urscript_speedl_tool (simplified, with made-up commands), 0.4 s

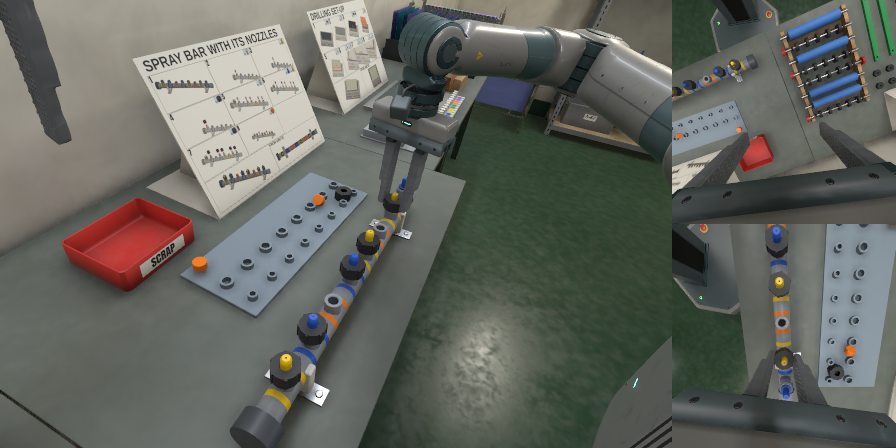R 144 378 569, 0 100 0, -80 0 60, 33. L -257 151 239, 0 100 0, -63 0 -78, 128. Base. Camera 470, 6 61 79, 99 -10 0

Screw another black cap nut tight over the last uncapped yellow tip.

right: speedl(in_tool([0.000, -0.001, 0.001, 0.00, 0.02, 2.06]), a=5)
right: rq_move(208)
left: speedl(in_tool([0.000, 0.000, 0.000, 0.00, 0.00, 0.00]), a=5)
left: rq_move(0)
set_base([0.000, 0.000, 0.000])
